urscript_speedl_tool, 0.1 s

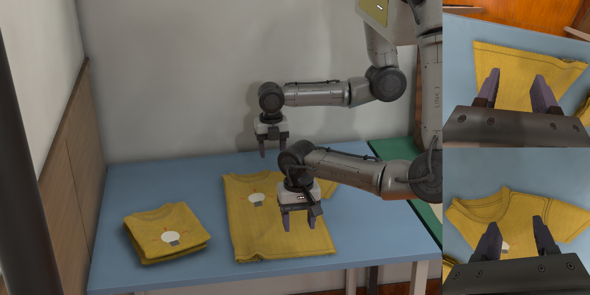R 100 817 1563, 0 100 0, 100 0 9, 50. L 134 817 1183, 0 100 0, -100 0 -9, 50. Base. Camera 907, -3 45 89, 100 7 0

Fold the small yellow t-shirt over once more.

speedl(in_tool([0.002, 0.052, 0.017, 0.00, 0.00, 0.00]), a=5) # right
rq_move(119) # right
speedl(in_tool([-0.003, -0.049, 0.020, 0.00, 0.00, 0.00]), a=5) # left
rq_move(120) # left
set_base([0.000, 0.000, 0.00])
